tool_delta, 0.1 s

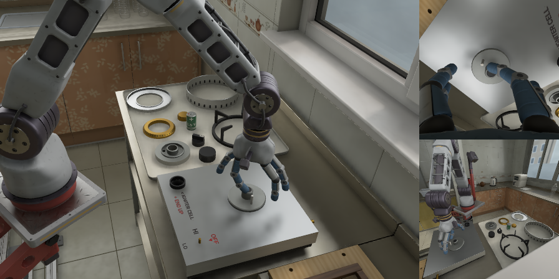R 116 650 705, 0 100 0, -94 0 34, 53, tips 18 -65 147, 18 4 146, -18 83 141, -18 -84 140. Base. Camera 775, 2 59 81, 100 -3 0

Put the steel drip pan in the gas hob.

R500500500500500500495t500506500i500500500m500496503r500503502 B500500500
